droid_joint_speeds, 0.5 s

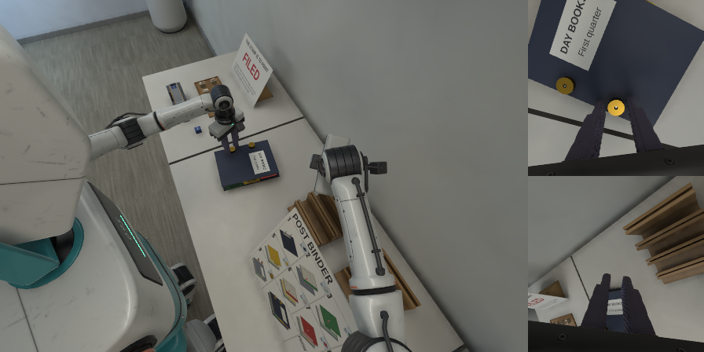R joints 89 33 -80 90 79 -68 -68, 606 -69 282, 42 35 -84, -69 -48 -54, 18. L joints 46 32 -38 75 -131 99 120, 536 299 53, 0 0 -100, -99 -14 0, 34. Torso joints 389. Base. Camera 233 -268 887, 33 40 -86, 76 -65 -1

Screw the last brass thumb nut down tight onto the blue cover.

[0.00, 0.00, 0.00, 0.00, 0.00, 0.00, 0.00, 0.86, 0.00, 0.00, 0.00, 0.01, 0.00, 0.00, 0.04, 1.00, 0.000, 0.000, 0.000, 0.000]
